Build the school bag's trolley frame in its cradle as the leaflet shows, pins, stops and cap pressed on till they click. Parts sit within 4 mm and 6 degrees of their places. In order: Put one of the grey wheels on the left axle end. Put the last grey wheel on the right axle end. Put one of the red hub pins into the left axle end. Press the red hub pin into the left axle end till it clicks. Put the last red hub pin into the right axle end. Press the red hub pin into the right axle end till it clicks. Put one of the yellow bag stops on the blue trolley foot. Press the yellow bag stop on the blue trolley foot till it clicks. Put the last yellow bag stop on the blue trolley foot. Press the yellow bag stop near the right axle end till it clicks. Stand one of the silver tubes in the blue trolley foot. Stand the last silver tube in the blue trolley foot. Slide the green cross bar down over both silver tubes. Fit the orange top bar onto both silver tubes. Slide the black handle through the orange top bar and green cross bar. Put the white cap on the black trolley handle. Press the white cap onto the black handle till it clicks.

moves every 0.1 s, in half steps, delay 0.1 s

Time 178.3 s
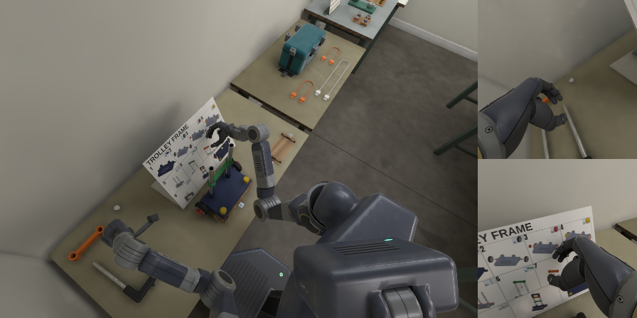C559 R492708388440577478465500594034t515522625i524571625m506572625r490540566l478539560e552719319 L420723293496600509583508445030t515476624i524431626m506431626r490460566l479461560e504714249

L397536483507500495500
L398536481507500495500
L398536481507502495500
L399534483507502495500
L409532485507500497500
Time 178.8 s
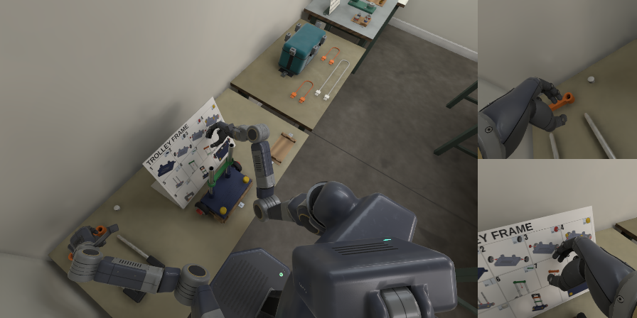C559 R492708388440577478465500594034t515522625i524571625m506572625r490540566l478539560e552719319 L392733289503599514582505444032t515477624i524430626m506430626r490460566l479461560e484705252

L427524486504500499500
L461512491
L488502496
hold
hold
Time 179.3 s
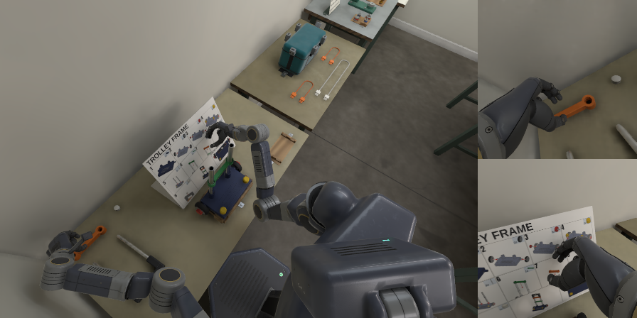C559 R491708388440577478465500594034t515522625i524571625m506572625r490540566l478539560e552719319 L376739287506598517582505443032t515477624i524430626m506430626r490460566l479461560e470696249

hold
hold
L502500500
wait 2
L502498500
hold
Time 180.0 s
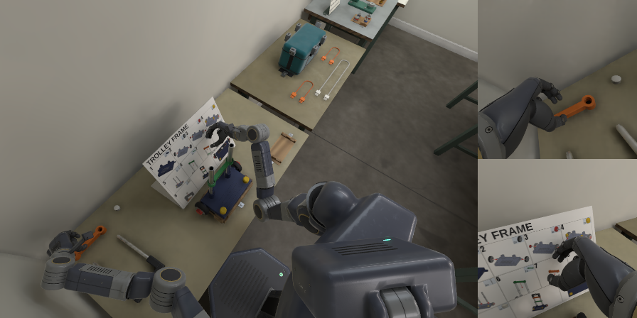C559 R492708388440577478465500594034t515522625i524571625m506572625r490540566l478539560e552719319 L377739287505598517582505443032t515477624i524430626m506430626r490460566l479461560e470697249

hold
L502514500
L502530502
L504536503502500498500
L504536503
L504536501
